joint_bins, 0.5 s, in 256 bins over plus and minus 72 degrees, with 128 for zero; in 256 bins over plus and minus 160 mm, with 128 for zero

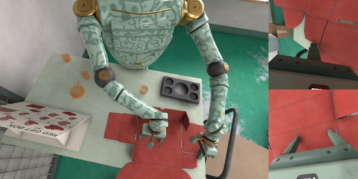R joints 81 -8 -92 47 86 -87 99, 603 32 17, 29 -7 -96, -23 -97 0, 96. L joints 66 31 -61 59 69 -57 -62, 707 278 16, 57 -12 -81, -79 17 -58, 0. Torso joints 308. Base. Camera 660 -85 771, -43 6 -90, 8 100 4

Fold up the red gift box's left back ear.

128 128 128 128 128 128 128 223 133 131 126 142 129 115 144 0 128 128 128 128
